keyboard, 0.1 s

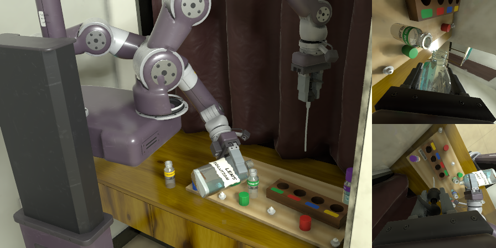R 312 429 1070, -1 100 -1, -89 -1 -45, 30. L 111 652 1033, 28 57 -78, 26 -82 -51, 56. Base. Camera 770, -3 42 91, 100 6 0

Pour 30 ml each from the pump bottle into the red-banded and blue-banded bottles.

R> x6 L> x9
